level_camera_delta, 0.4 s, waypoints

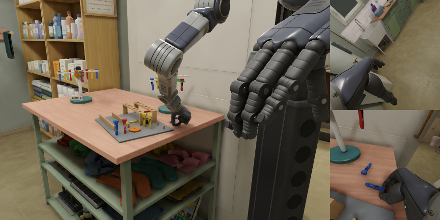R 62 398 1122, -21 89 40, 88 0 48, 9, tips 15 29 125, 16 62 126, 6 44 70, -10 40 61, -21 39 56. L 135 86 266, 0 100 0, 96 0 27, 96, tips 15 12 123, 21 -106 124, 4 -106 125, -13 -107 122, -28 -104 102. Base. Camera 1215, 0 28 96, 100 0 0

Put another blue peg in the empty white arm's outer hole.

R501439502501500501491t500504499i501495499m500500500r500500500l500500500 L500500500500500500500 B500500500
